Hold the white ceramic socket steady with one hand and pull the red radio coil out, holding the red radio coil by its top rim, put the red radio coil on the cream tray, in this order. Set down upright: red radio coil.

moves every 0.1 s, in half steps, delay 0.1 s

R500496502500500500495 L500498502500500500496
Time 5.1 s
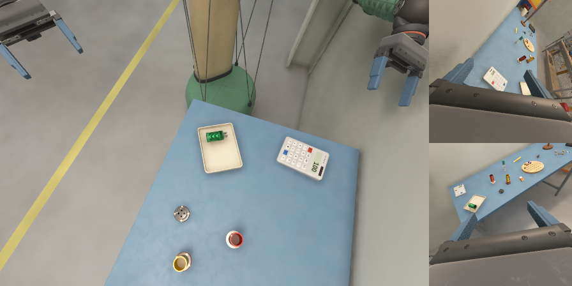C566 R418591337559544433426496433110e386616490 L611603325472543414409460510110e662629482

R508498498500498502500 L494498498
R520500487502496504490 L486500493500502498492
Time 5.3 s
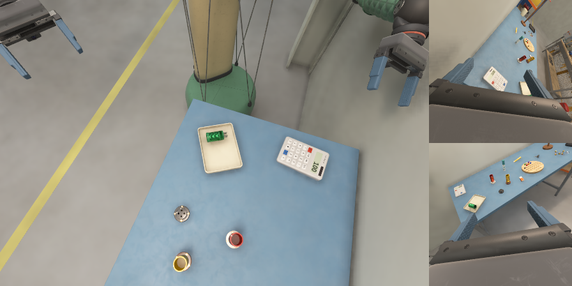C566 R418591337559545433426496433110e386616490 L611603325472543414409460510110e662629482

R535504471502492506500 L469504481500502496500
R552506452504488510495 L453508470500504492496e470506455
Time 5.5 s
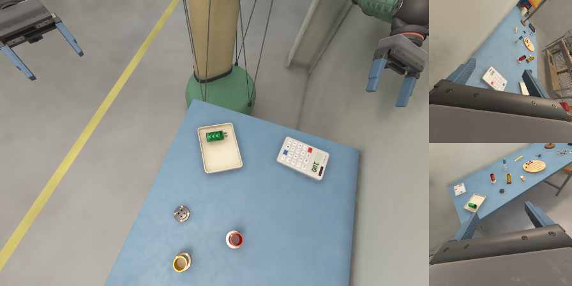C566 R420591335560546434428496431100e385616488 L609603324472543414409461510102e661629481

R566510439506486512500 L440512460500506492500e462508445
R571510433507484514496 L434516457502506490496e460506442
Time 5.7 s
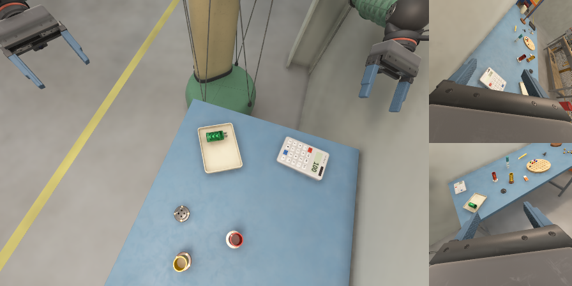C566 R428593327561551439432494427095e380613476 L602605319471544415408464512098e657630474

R577510431507484514500 L432516455502506490500e457504438
R577510431507484514495 L432514457500506490496e469494437
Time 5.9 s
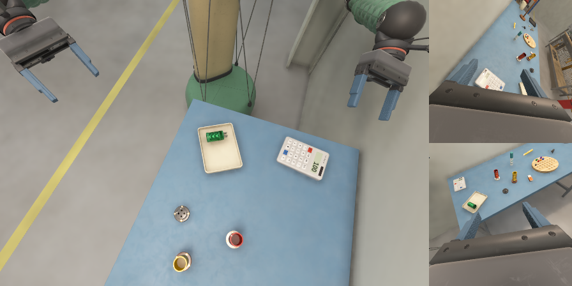C566 R433594322562554443436493424091e377612471 L596607315471546416407467513094e655631471

R577512431509484514500 L432516457500506490500e477488437
R577512433507482516495 L432514457500506490496
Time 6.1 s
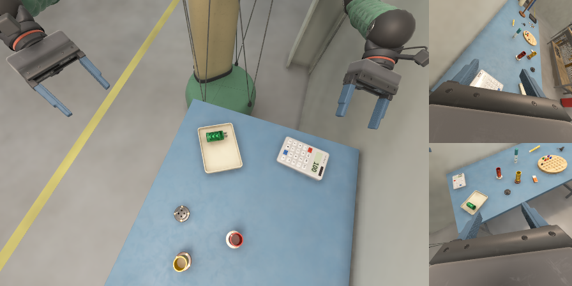C566 R441596314563558448441492420086e373608459 L589609310471547416406470516090e651630465

R577512431507482516500 L432518455500506490500
R575512433507482514495 L432518455500506492496e481476433
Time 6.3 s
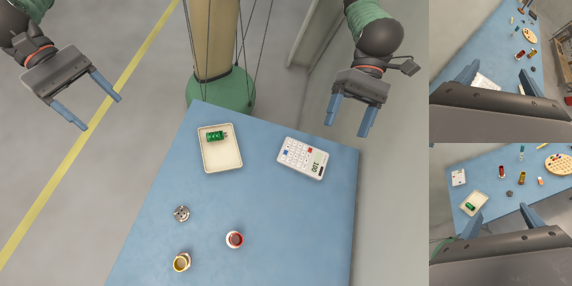C566 R449598307562563454446491416081e370603446 L582611305471548417405473517086e649629459

R577512431507482514500 L430520455502506490500e487468428
R575516431507484514495 L434518457502506490496
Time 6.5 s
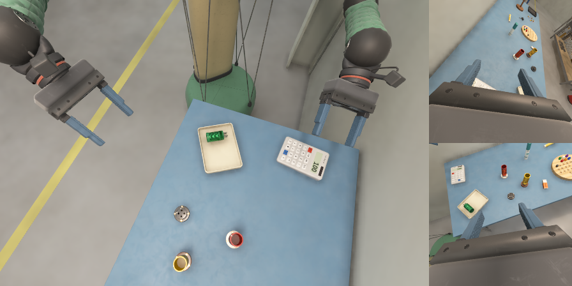C566 R457600299562567460452491412076e368598433 L575613300471549418405476519082e646627453

R572514437507484514500 L438518460500506492500
R566512443506486512500e513440379 L442516462500506492500
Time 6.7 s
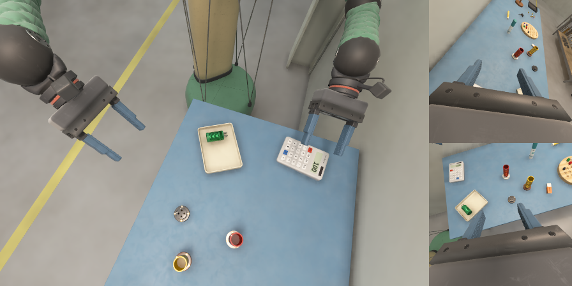C566 R465602292561571465458492410071e368592420 L568616295471550419404480521078e645625447

R558510450504486510495e510428390 L449516466500504492496
R552510454504488510500e522448401 L453514470500504492500
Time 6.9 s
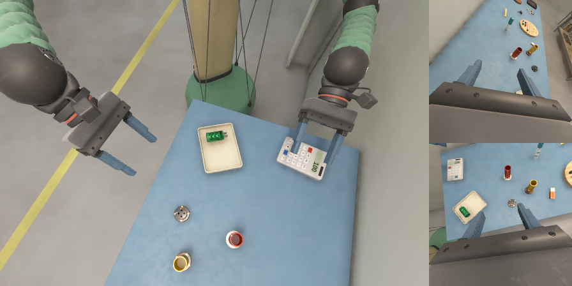C566 R471604286559575470463492407066e369586408 L562618290471551419404483523074e641623442

R548512456504490510500e549504416 L457514472500504494500e474478451
R550512458504490508496e581562429 L459516474500504494496e490466446
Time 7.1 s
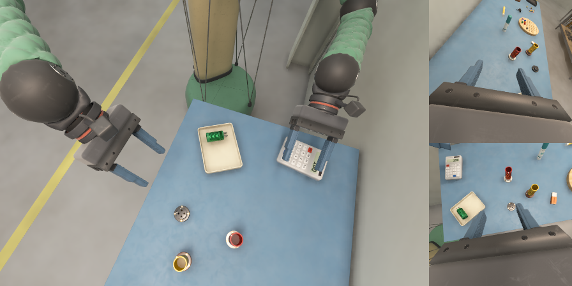C566 R476606281557578474467493406066e370579398 L558620287471552419404485524074e637623438

R558516452504486510500e615598429 L453518468500504494500e480466443
R564520445504486512495e639606424 L448524462502504492496e460474446
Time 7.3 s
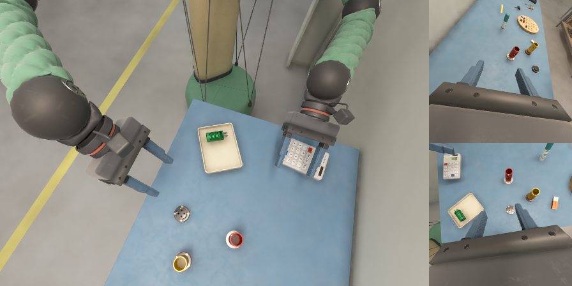C566 R481607276556580478471493404062e377584392 L553622284472553420404487526070e637620433

R572526439507484514500e641578416 L442528458502506490500e444478444
R576530437507484514495 L438532456502506490496
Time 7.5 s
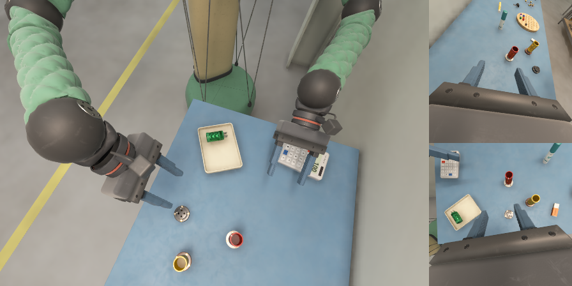C566 R488610270554582482477494403057e389594385 L547625279472554421404490527066e633617428

R574532437507484514500 L440534454500506490500e449462438
R572538441507484514500 L442538456500506490500e459452434
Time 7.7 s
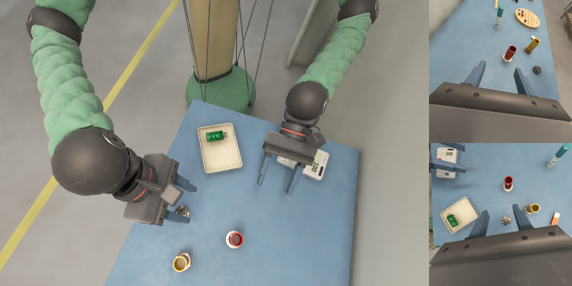C566 R496614262551585488483496402052e401598376 L541629274472555421405493529062e628616423

R570542445507484514500 L450542458500506490500
R570550447505484514500 L450548460500506492500
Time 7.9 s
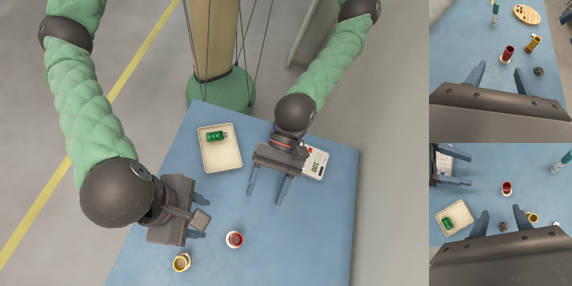C566 R503618256547588494489498401052e411598368 L535633269473556422405497531062e624611417

R558552458502490510500 L461548468502504494500
R547552470 L471544473e447478466
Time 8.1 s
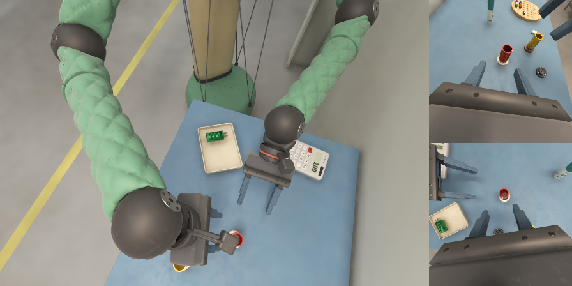C566 R510624250543590498495500400052e421598361 L530639264472557423406500533062e619609413

R527542485 L483532483500500500500e467476469
R516530497 L492522492e481476475
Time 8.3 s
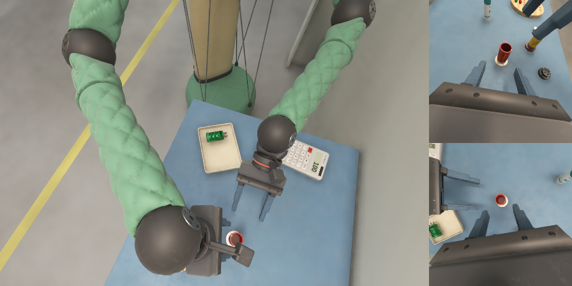C566 R514630247542591499496500400052e428598358 L528644262473558423406500533062e615607410

R508514502 L498510498e487480480
R504504502
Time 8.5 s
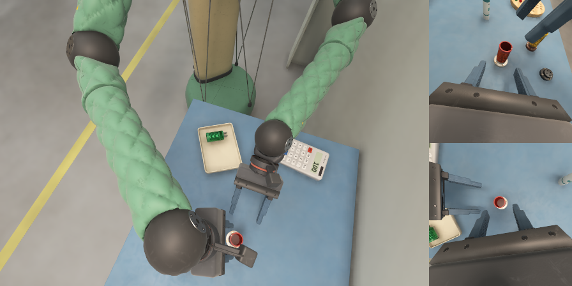C566 R516633247542591498496500400052e430600358 L527646261473557423406500533062e614606408

hold
hold
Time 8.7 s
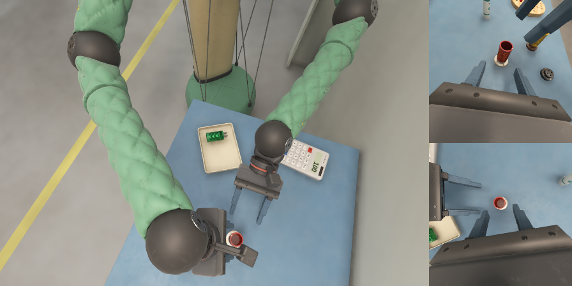C566 R516633247543590498496500400052e431600358 L527646261473557423406500533062e614605408

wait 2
R500494504 L500496504
R500490506 L500494506
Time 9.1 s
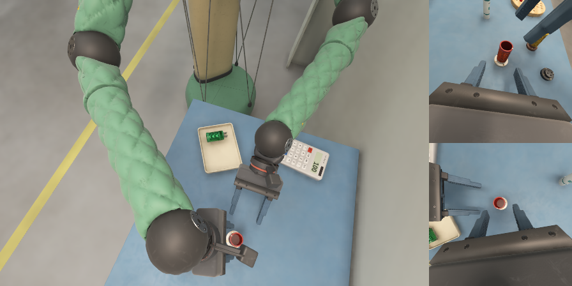C566 R516633247543590498495500400052e431600358 L527646260473557423406500533062e614605408

hold
L500494506
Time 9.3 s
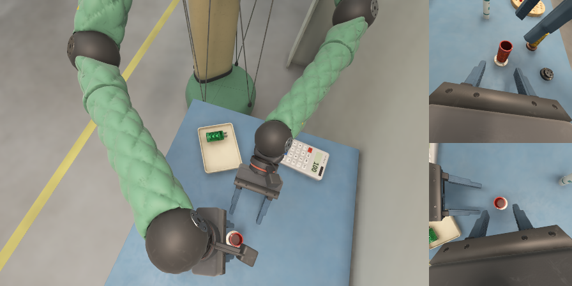C566 R516633247543590498495500400052e430600358 L527646261473557423406500533062e614605408

hold
R500496502
L500498502
